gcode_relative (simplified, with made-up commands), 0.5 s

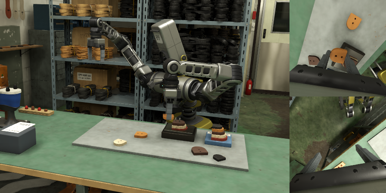R 356 -348 285, 0 0 -100, 0 100 0, 110. L 447 307 128, 1 0 -100, -70 -71 -1, 46. Base. Camera 1389 1110 512, -68 -69 -24, -72 70 4

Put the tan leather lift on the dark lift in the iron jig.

T2 G91 G1 X-52.7 Y-7.6 Z0.1 A0.0 B0.2 C47.2 S36.5
